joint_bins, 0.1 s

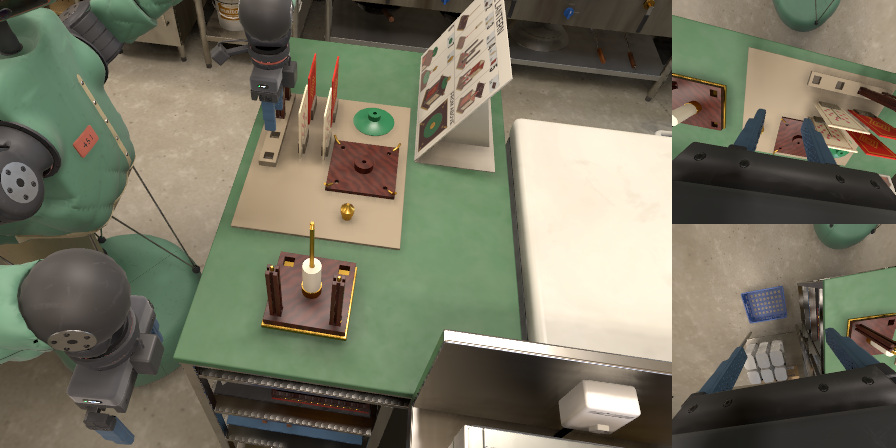R joints 23 119 -5 110 122 -98 15, 494 -626 276, 0 0 -100, 0 100 0, 110. L joints 120 24 -89 110 120 -92 83, 574 -76 227, 1 0 -100, 7 100 0, 51. Torso joints 474. Base. Camera 718 -836 896, -1 61 -80, 100 7 4

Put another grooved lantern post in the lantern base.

128 128 128 128 128 128 128 255 128 138 128 134 128 126 125 117 128 128 128 128
